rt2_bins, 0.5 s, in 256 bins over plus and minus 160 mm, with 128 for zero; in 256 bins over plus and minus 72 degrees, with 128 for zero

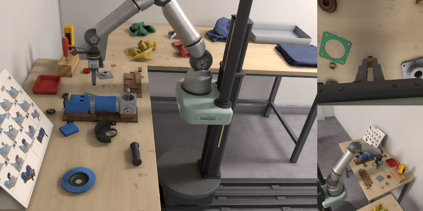R 569 51 45, 0 0 -100, 9 -100 0, 11. Camera 418 1464 847, -11 -83 -55, -99 7 8

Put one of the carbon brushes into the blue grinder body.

0 136 196 165 134 122 124 253
